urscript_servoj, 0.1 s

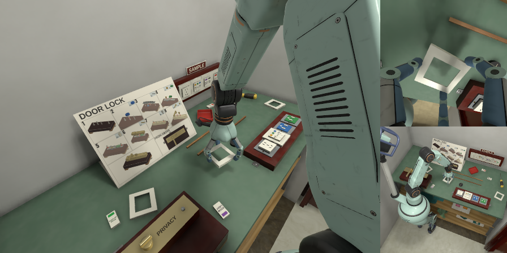R joints 25 21 120 6 32 66, 366 -174 74, 1 1 -100, -11 -99 -1, 94, tips 0 -54 147, 49 26 147, -48 27 147. Torso joints 288. Base. Camera 65 182 547, 65 -48 -60, -63 -77 -6
servoj([0.4352, 0.3736, 2.0953, 0.1118, 0.5605, 1.1497])
rq_move(87)
set_thumb([0.000, -0.054, 0.147])
set_index([0.049, 0.026, 0.147])
set_middle([-0.048, 0.027, 0.147])
set_torso([0.288])
set_base([0.000, 0.000, 0.0000])

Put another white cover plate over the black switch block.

servoj([0.5719, 0.3955, 2.0674, 0.1208, 0.5781, 0.9528])
rq_move(113)
set_thumb([0.000, -0.049, 0.147])
set_index([0.034, 0.022, 0.146])
set_middle([-0.033, 0.022, 0.146])
set_base([0.000, 0.000, -0.0001])
